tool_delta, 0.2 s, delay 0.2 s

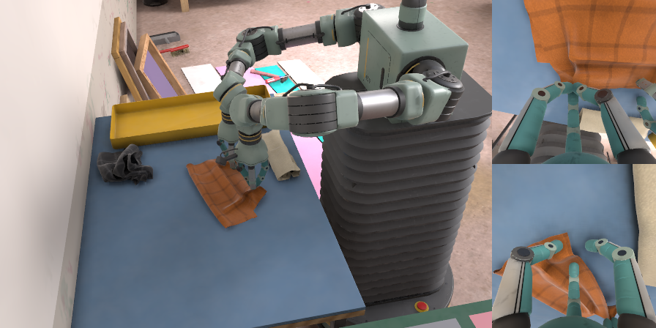R -84 946 1217, 0 100 0, 79 0 -62, 41, tips 0 -29 147, 25 14 147, -25 14 146. L -29 903 1054, 0 100 0, -86 0 51, 0, tips 0 5 147, 7 -6 146, -8 -6 148. Base. Camera 961, -3 62 78, 100 5 0

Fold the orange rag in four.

R500500504500500500492t500504500i495498500m504498500 L500500500500500500510t500483490i482512487m522514484 B500500500
